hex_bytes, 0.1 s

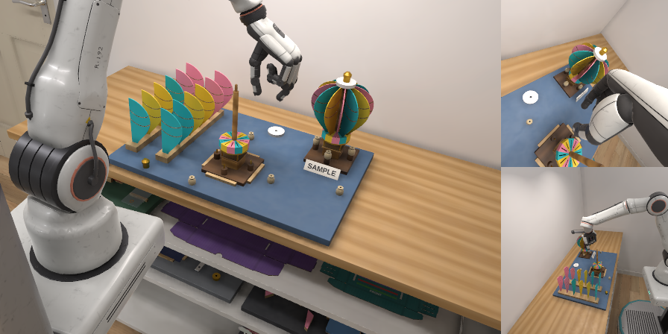R 78 531 1062, -15 99 -4, 98 14 -14, 22, tips 22 36 176, 22 96 178, 9 62 104, -14 57 93, -30 55 84. Base. Camera 1613, 3 59 81, 100 -5 0

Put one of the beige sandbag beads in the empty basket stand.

8617DD88C7EB814911D38800800800800800800800800800800800800800800800800800800
